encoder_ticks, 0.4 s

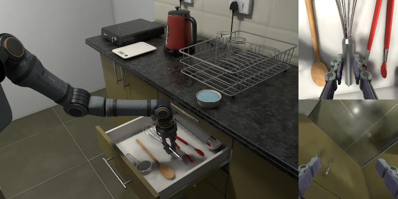R joints 51 0 56 0 -107 0, 641 -216 252, 0 0 -100, 0 100 0, 106. L joints 24 22 60 15 -78 -55, 548 421 55, 11 10 -99, 70 70 15, 19. Torso joints 617. Camera 666 -417 837, -19 83 -53, 98 19 -7
2632,2048,2688,2048,826,2048,106,2320,2296,2728,2222,1156,1423,19,617

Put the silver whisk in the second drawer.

2632,2048,2687,2048,826,2048,106,2337,2278,2642,2204,1230,1410,0,617
